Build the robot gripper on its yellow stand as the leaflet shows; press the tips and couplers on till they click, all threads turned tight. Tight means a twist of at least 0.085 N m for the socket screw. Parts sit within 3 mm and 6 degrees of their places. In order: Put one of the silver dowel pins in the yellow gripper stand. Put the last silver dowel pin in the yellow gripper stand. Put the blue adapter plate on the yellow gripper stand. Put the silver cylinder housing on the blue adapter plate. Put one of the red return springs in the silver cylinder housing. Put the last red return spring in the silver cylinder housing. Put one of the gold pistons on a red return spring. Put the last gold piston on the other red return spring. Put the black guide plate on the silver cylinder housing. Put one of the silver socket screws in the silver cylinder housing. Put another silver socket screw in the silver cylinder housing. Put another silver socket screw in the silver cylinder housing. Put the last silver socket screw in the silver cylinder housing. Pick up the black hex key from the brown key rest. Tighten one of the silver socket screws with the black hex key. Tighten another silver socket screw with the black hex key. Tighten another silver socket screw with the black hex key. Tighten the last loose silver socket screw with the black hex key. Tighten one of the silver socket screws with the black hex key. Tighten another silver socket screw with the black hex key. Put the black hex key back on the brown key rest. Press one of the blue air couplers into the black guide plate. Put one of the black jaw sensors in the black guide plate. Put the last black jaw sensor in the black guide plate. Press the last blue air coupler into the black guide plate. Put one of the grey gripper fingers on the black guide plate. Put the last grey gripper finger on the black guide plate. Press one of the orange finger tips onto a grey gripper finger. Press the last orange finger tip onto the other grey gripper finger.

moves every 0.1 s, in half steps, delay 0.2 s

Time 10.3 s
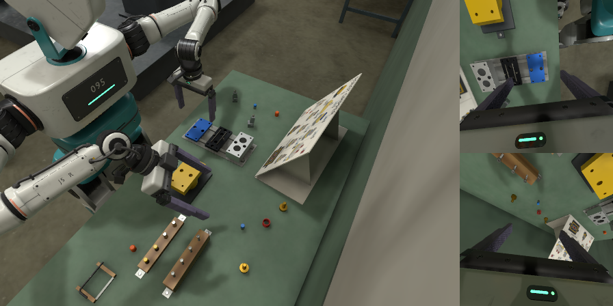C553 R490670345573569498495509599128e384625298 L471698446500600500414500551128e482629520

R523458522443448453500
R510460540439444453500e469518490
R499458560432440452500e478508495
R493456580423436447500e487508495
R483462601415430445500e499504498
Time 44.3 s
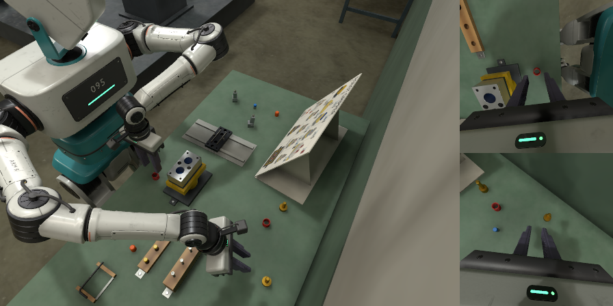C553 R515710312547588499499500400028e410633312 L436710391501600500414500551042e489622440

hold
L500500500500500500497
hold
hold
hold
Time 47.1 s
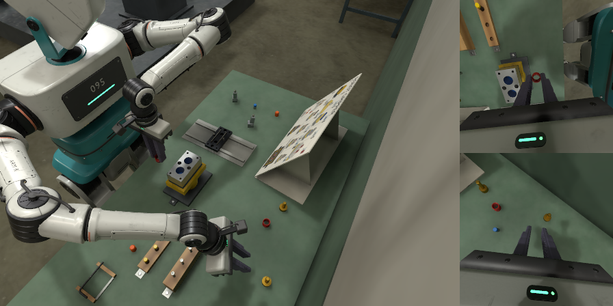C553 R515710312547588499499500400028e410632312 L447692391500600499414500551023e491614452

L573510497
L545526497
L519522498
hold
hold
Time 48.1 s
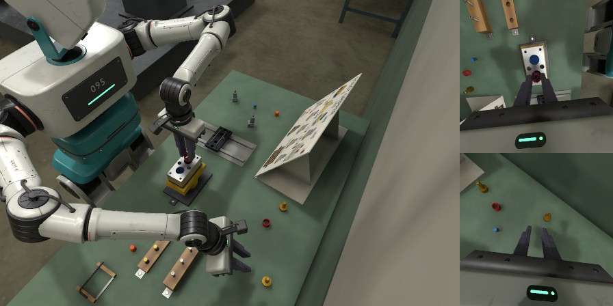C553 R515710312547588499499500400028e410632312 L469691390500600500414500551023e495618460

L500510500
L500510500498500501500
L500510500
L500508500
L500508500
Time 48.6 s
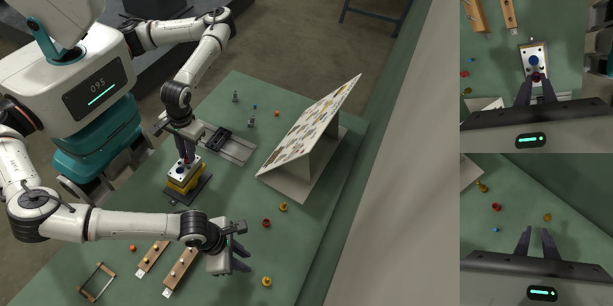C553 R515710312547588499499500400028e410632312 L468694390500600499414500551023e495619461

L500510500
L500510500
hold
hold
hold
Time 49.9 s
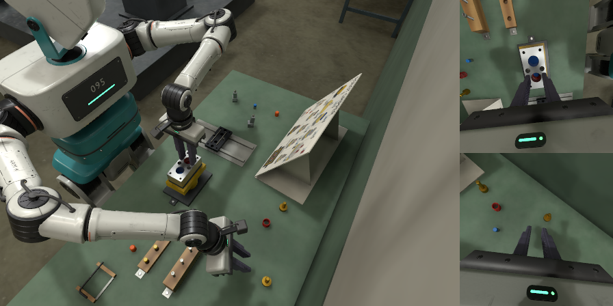C553 R515710312547588499499500400028e410632312 L468696390500600499414500551031e495620460

L534464478496480495500
L563484455490462492500e496488495
L586508443484450490503e497498488
L592522438482446489500
L594532437481446491505
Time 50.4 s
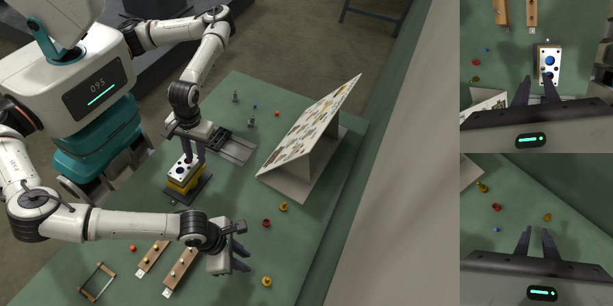C553 R515710312547588499499500400028e410632312 L479691383505600494406506532031e494618460

L594536437479448492500
L592534438477448493506
L592534438475448494500
L592534438473448495500
L592534438472450496500
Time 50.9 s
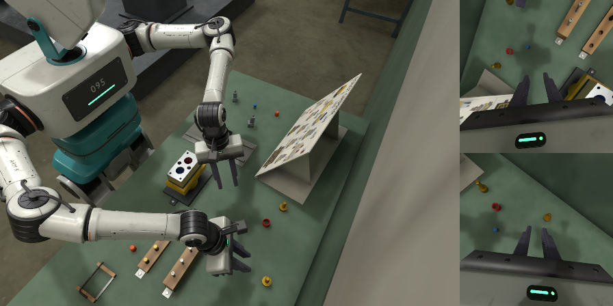C553 R515710312547588499499500400028e410632312 L504699366517597482403514481037e494623454

L592534438471450498503
L591538438471452498500
L573542449473460499500
L548544465482474499500
L527534481488486499500
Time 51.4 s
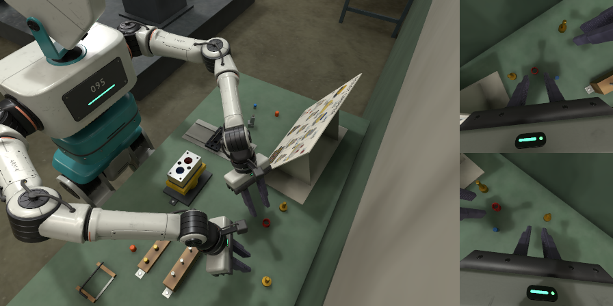C553 R515710312547588499499500400028e410632312 L528709350530591470422504437040e493634444

L510518493
hold
hold
L499510498
L501522497
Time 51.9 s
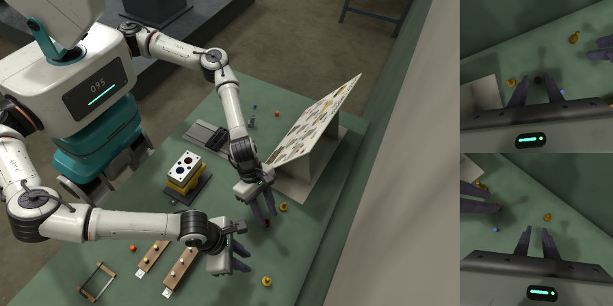C553 R515710312547588499499500400028e410632312 L533715347533588466429500430040e491640440

L501528497
L499524498
L498514501
hold
hold
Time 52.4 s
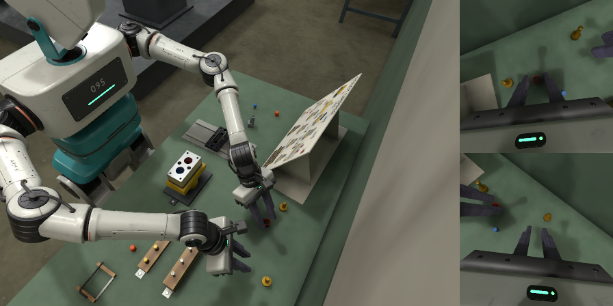C553 R515710312547588499499500400028e410632312 L533720346533588466429500430040e490643439

L502500499500500500474
hold
hold
hold
hold
hold
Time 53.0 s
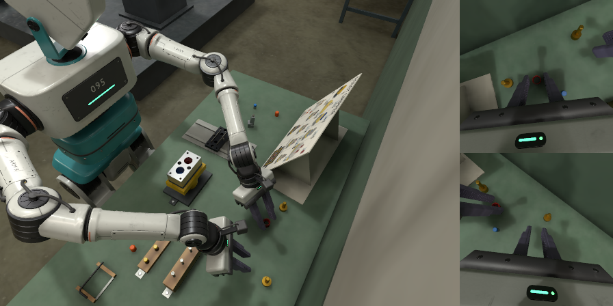C553 R515710312547588499499500400028e410632312 L533721346533588466429500430029e490644439

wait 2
L498476501e503478501
L495450503
L481424511500498500500
L461414520501496502500
L443418529503494501500
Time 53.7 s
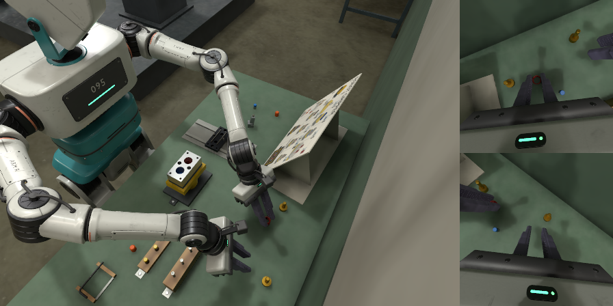C553 R515710312547588499499500400028e410633312 L533715346533588466429500430023e491639440

L426434534503492501500
L413450540501490502500
L406464545501490502500
L405472546501490502500
L403476547503488501500
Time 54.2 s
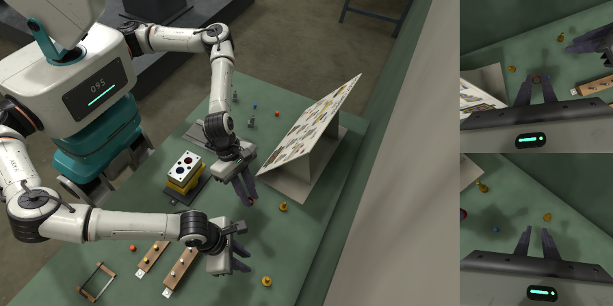C553 R515710312547588499499500400028e410633312 L516696354535588468433500426023e494624450

L403478547503488501500e492462506
L403478547501490502500e489464501
L403478547501490502500e487466495
L403480547503488501500e484468485
L400486546503488501500e483472477
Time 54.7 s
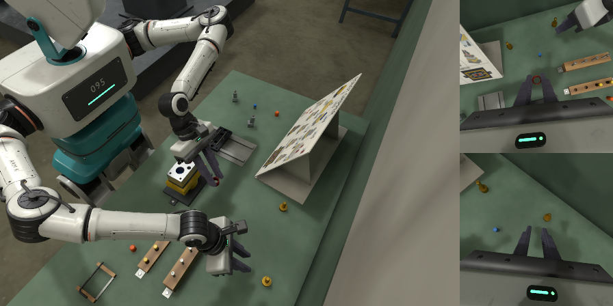C553 R515710312547588499499500400028e410632312 L490689367538588472441500419023e492615455

L406494544501490502500e480476472
L429512533501492502500
L458528519
L482524508
L495510503
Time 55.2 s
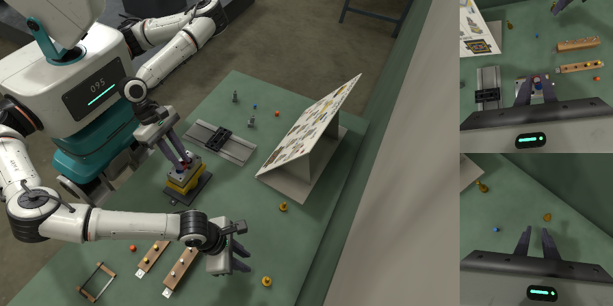C553 R515710312547588499499500400028e410632312 L466686379541588475449500414023e488608449

hold
hold
hold
L500504500
L500508500499500498500
L500510500
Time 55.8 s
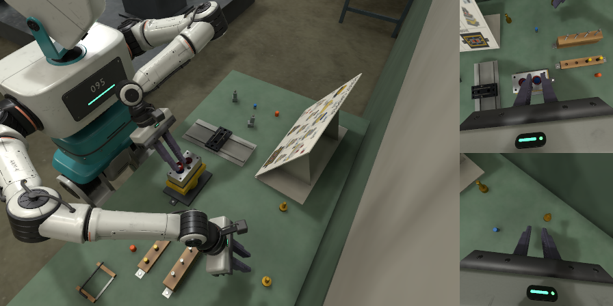C553 R515710312547588499499500400028e410632312 L464690380540588476449500414023e488609447

L500510500
L500510500
L500510500
L500510500
L500510500
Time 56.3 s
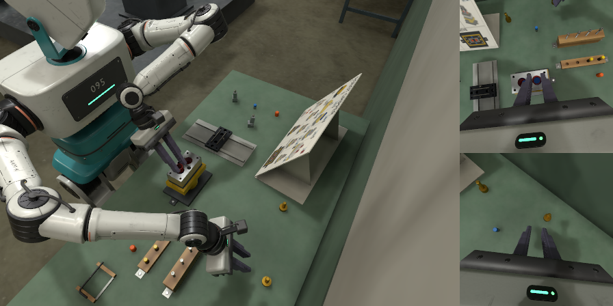C553 R515710312547588499499500400028e410632312 L464692380541588476449500414023e488610446

L500510500
L500508500
L500504500
hold
hold
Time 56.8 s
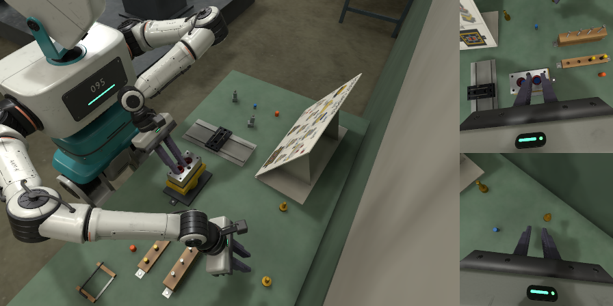C553 R515710312547588499499500400028e410632312 L464695380541588476449500414023e488612445

L500500500500500500510
L500500500500500500508
hold
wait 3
R505490497501502497500 L501490502502502499500
R516476491499508494500 L503470505503504501500
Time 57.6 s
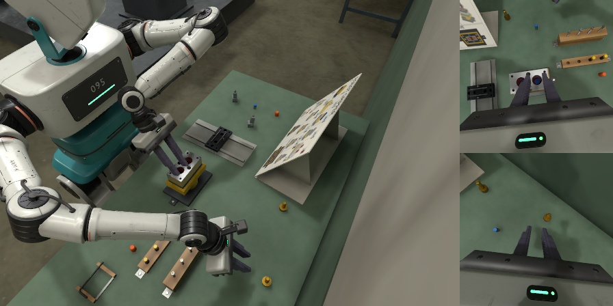C553 R515710312547588499499500400028e410632312 L464695380541588476449500414031e488612445

R529470482497514488500 L513460523509516500507
R542480476497520484500e514486516 L527466549522536501500
R548492471495522480500e516498517 L535480567530550504513
R550500470496524478500e519506518 L539496575531556505500
R543512474497520479500e521516517 L539506575529560506520
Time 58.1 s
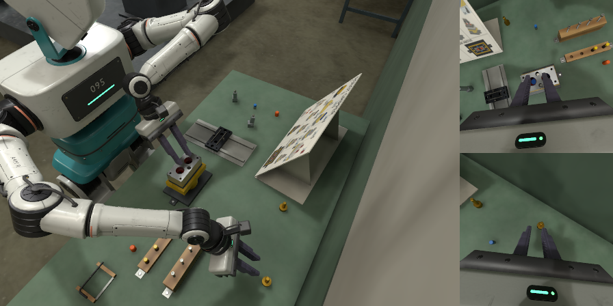C553 R522705308555583492487499401028e412630314 L468687387536591479433509426031e490609455

R534524482499514483500 L537510575529560506500
R520526491499508489500 L539510575527560505519
R508512494 L539512575524560509500
R502502499 L537514575522562510506e491524586
L539516575520562510500
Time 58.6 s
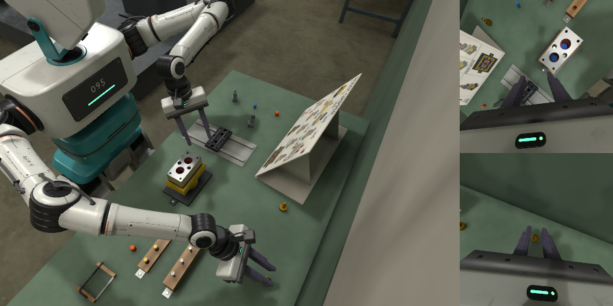C553 R531709303564575482473500404028e416635318 L479689408520597487404517476058e494614482

L538524573518562511507
L538540573517562512500
L535556566514556511503
L526572552510544508500
L517574532507528506500
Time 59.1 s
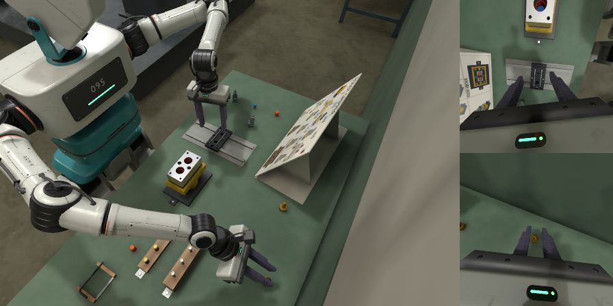C553 R531710303565574482473500404028e417635318 L489697428504600496406505535074e491623504

L507562515503512503500
L502540504500504500500
hold
L500502500
hold
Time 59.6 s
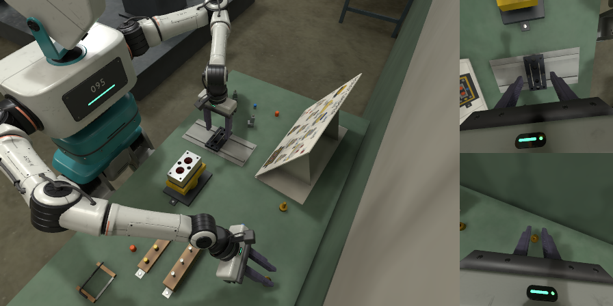C553 R531709303564574482473500404028e417635318 L492712434500600500414500551074e490631508

hold
R500516500
R497532499
R497540499
R500534500
R500520500
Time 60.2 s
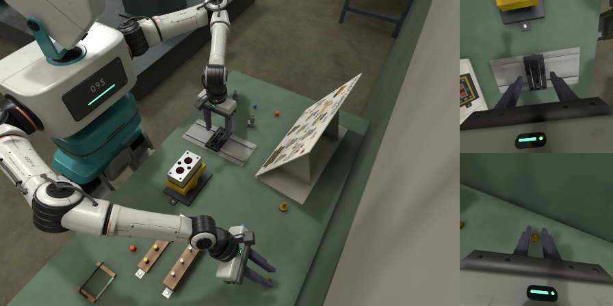C553 R531713303564574482473500404028e417637318 L492712434500600500414500551074e490631508

hold
R499500498
R500500500500502500472
hold
R500500500500500500500
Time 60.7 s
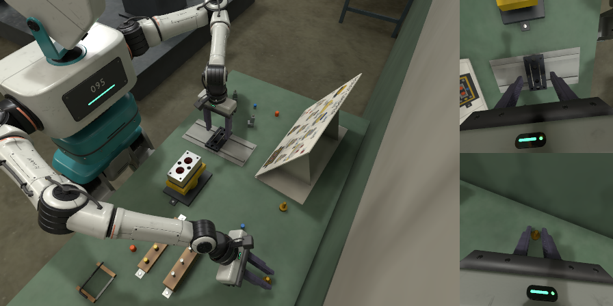C553 R531718303564574482473500404028e417640319 L492712434500600500414500551074e490631508

hold
hold
hold
hold
hold
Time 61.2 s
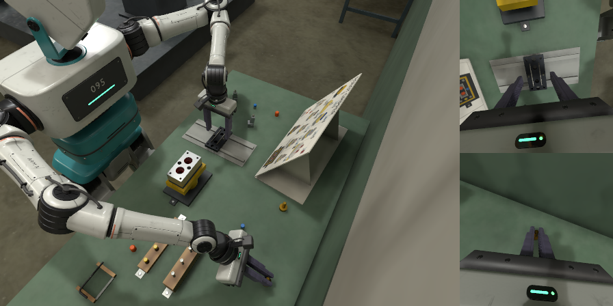C553 R531718303564574482473500404011e418640319 L492712434500600500414500551074e490631508

R499478503
R497454508500498500500
R484432523499492503500
R470426545501484506500 L500500500
R456434562500478509500
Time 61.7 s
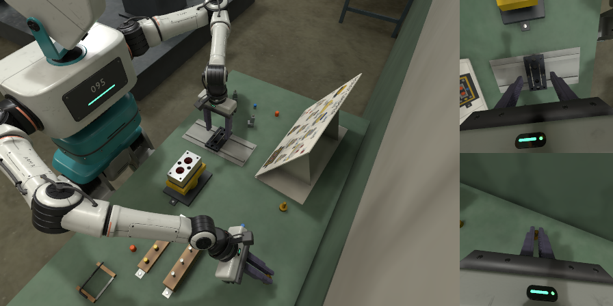C553 R530711304564574483474500403011e417636318 L492712434500600500414500551074e490631508

R448450574500474509500
R446464582501472506500e462452480
R443470586501472506500
R441474587502472508500
R441474587503470505500
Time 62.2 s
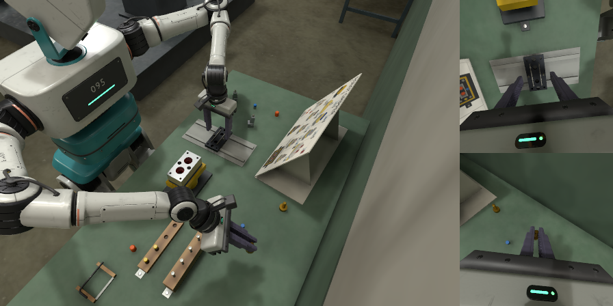C553 R517697323562578496496498400011e407621311 L492712434500600500414500551074e490632508

R441476587502468504500
R441476587502470504500
R443474586503470503500
R443474586503470501500e474482492
R441472587504470500500
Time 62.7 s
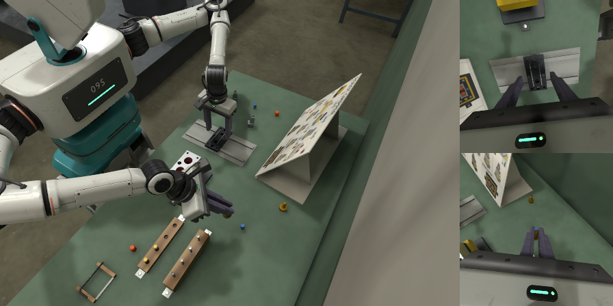C553 R501690346558580513523499403011e397614307 L492712434500600500414500551074e490632508

R441474587504470498500
R442474584504470498500
R442474584503470497500
R442474584505470496500e488492497
R442480584505470496500
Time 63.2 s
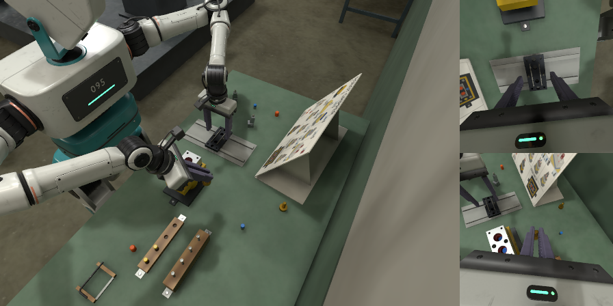C553 R485682369553579530548501412011e391611305 L492712434500600500414500551074e490631508

R444496583504472494500
R447516577504474494500
R464534552505482496500
R484542523
R494528507502498499500e507506501
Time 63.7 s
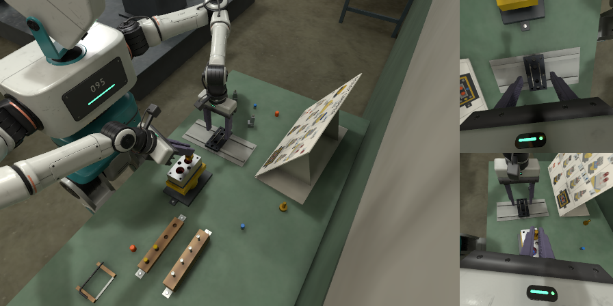C553 R471682390548575545569500428011e390610305 L492712434500600500414500551074e490631508

R498510501
hold
hold
hold
hold
R500500500
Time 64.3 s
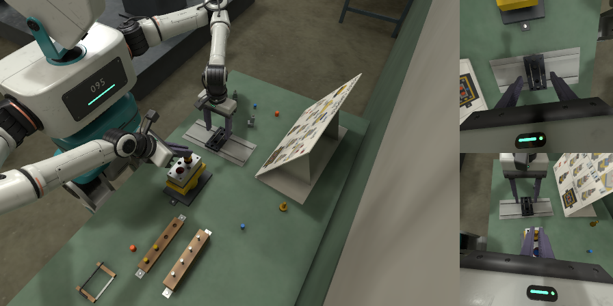C553 R469687392548574547570500429011e392612305 L492712434500600500414500551074e490631508

R501504497
R501508497
R501510497
R500510500
R500510500
R498510501
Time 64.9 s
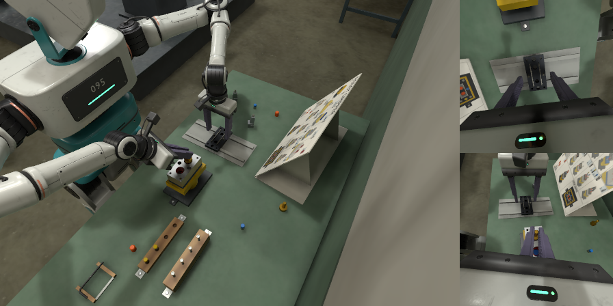C553 R470688391548574547570500429011e392613305 L492712434500600500414500551074e490631508

R500510500
R500512500
R500510500
R499508498
R500508500
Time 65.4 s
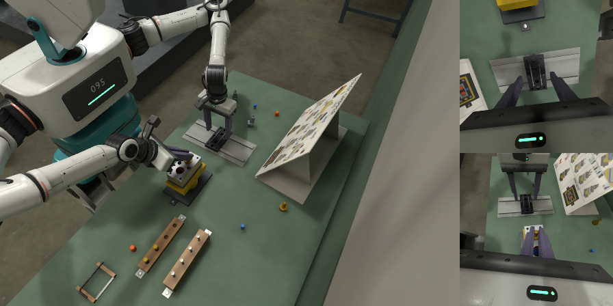C553 R470691391548574547570500429011e393615304 L492712434500600500414500551074e490631508

R500508500
hold
hold
R500502500498500501510
R500502500498500501508
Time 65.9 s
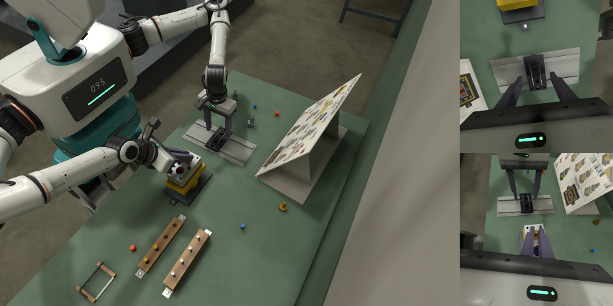C553 R470693391548574547570500429011e394616304 L492712434500600500414500551074e490631508

hold
hold
hold
hold
R500496500
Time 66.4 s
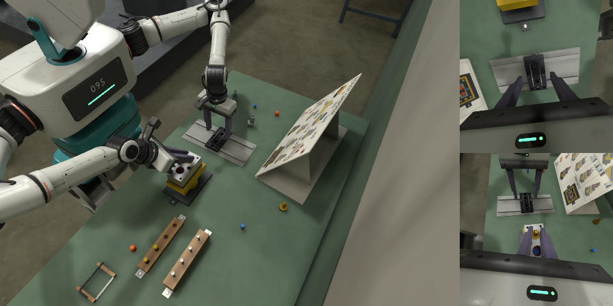C553 R470693391548574547570500429019e394616304 L492712434500600500414500551074e490631508

R500476500
R505454497500502500500
R535450486498510501500e500468513
R570462474498520501503e520472524
R593492468499526503500e539488528
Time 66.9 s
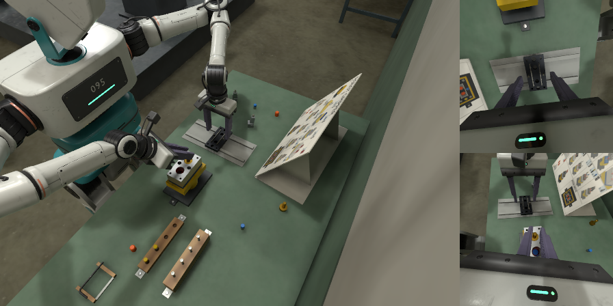C553 R471686390548575546569500428019e393613305 L492712434500600500414500551074e490631508

R602518464498528501504
R603532461497530499500
R603534461499532498504
R603532461500532496500e555520538
R602534459499530494500e554524541
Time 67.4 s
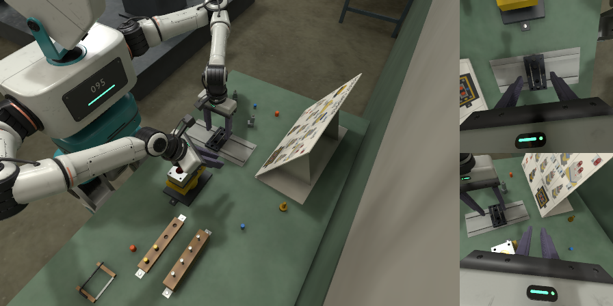C553 R497688381557576531549499413024e403611312 L492712434500600500414500551074e490632508

R602534459499530494500e554532541 Le499492498
R605532460501530493503e554540546
R605532460501530493500
R603534461502530490500
R601534462503530488500
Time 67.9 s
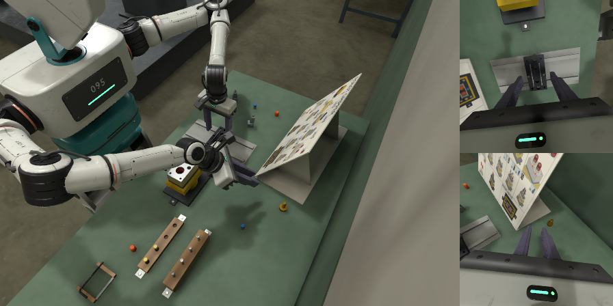C553 R525697371566573514523498403027e418619324 L492712434500600500414500551074e490631508

R595538463501526488500
R571542472500520491500
R542544485501512493500
R519528493500506496500
hold
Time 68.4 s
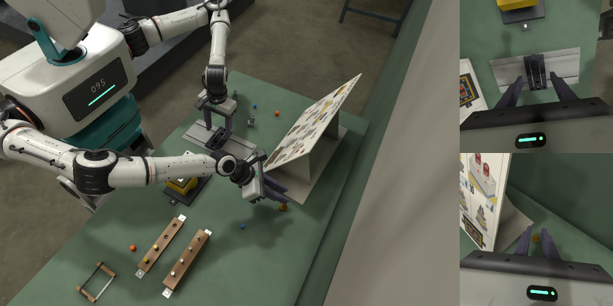C553 R548707362573568500500500400027e430636339 L492712434500600500414500551074e490631508

hold
hold
R501516497
R500532496
R499540498
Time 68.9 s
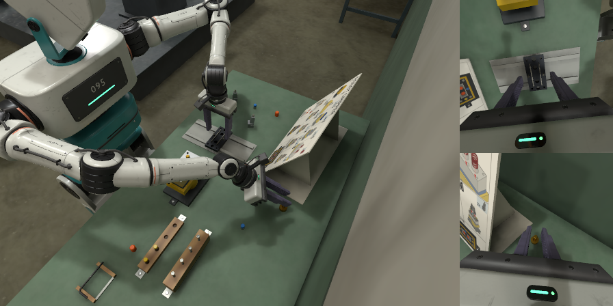C553 R549709362574567499499500400027e431640341 L492712434500600500414500551074e490631508

R500534500
R499522503
hold
R500500500
R500500500500500500473
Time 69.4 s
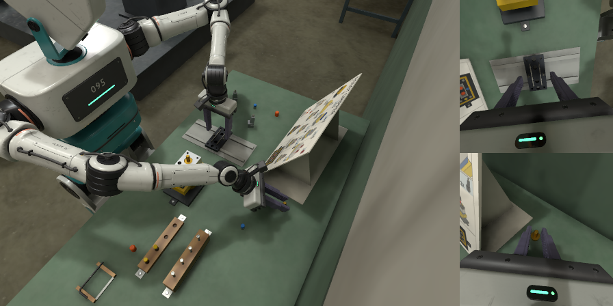C553 R549718362574567499499500400027e432645343 L492712434500600500414500551074e490631508

hold
hold
hold
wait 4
R498476501
R494450501500498500500e493456481
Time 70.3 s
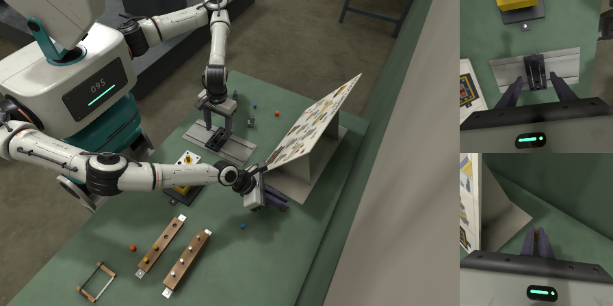C553 R549718361574567499499500400011e432645343 L492712434500600500414500551074e490631508

R479424503499492503500e487432466
R459414508498486505500
R439416515499478507500
R420432522498472510500
R408448525499468512500
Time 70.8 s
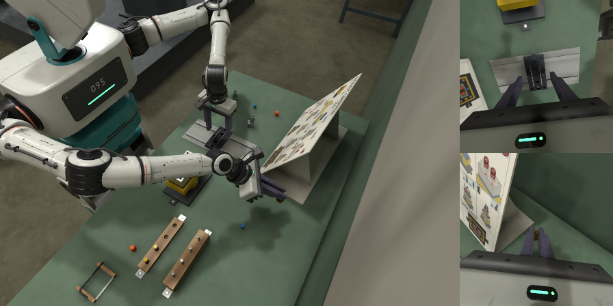C553 R543701363573569503506499400011e429632336 L492712434500600500414500551074e490630508

R400460526499464512500
R394468527500460509500
R392472528501460506500
R392474528502460504500
R392472528503460503500
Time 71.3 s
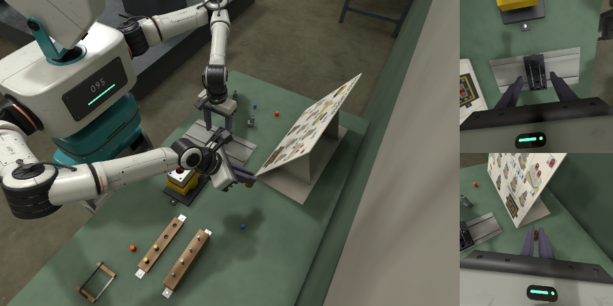C553 R517689369563574524537499407011e414620318 L492712434500600500414500551074e490631508

R391472526504460500500e431508450
R391474526504460498500
R392474528505460497500
R392478528507460497500
R394494527510460493500
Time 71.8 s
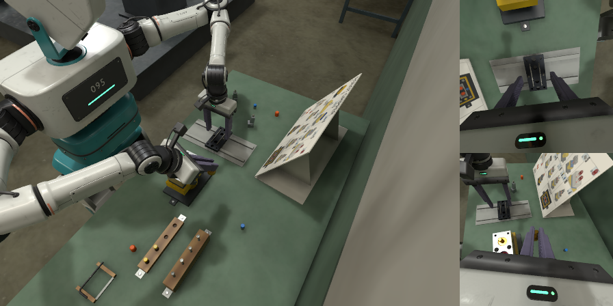C553 R487681376550573546568500426011e395621303 L492712434500600500414500551074e490631508

R401512524509464491500
R434532515506476495500
R468544508504488498500
R489532505
hold
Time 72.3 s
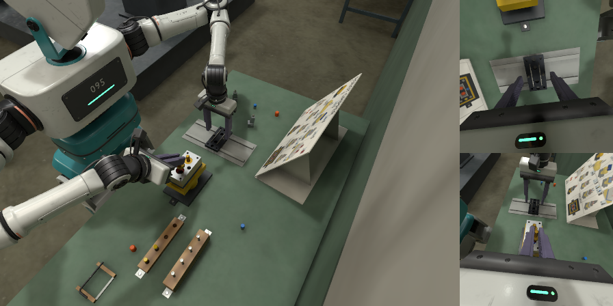C553 R464684382538567563586500448011e378632295 L492712434500600500414500551074e490631508

R500500500
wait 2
R499504498
R499508498
R499510498
R502510499
